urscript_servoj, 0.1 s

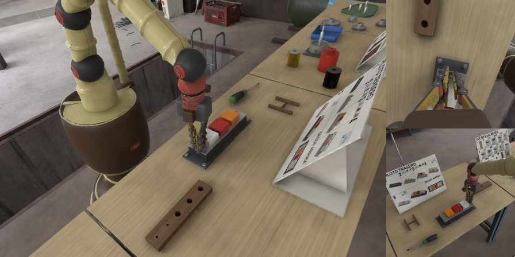R joints 3 13 27 85 0 55 74, 623 -25 65, 0 0 -100, -97 -23 0, 8. Torso joints 73. Base. Camera 1005 -461 628, -51 56 -65, 78 62 -8
servoj([0.0452, 0.2243, 0.4746, 1.4783, 0.0016, 0.9606, 1.2876])
rq_move(240)
set_torso([0.073])
set_base([0.000, 0.000, 0.0000])

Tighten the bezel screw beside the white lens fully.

servoj([0.0453, 0.2189, 0.4788, 1.4854, 0.0005, 0.9491, 1.5291])
rq_move(255)
set_base([0.000, 0.000, -0.0001])
